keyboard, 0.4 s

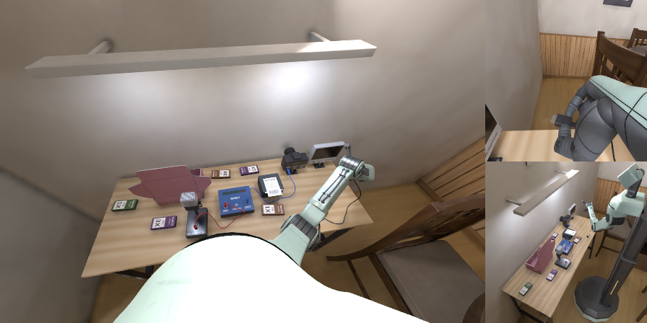R 574 688 498, 10 87 48, 98 -1 -19, 7, tips 23 37 128, 24 72 131, 8 55 75, -14 51 68. Base. Camera 852, 0 77 64, 100 0 0

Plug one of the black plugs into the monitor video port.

> a66 f74 w44 q14 x7
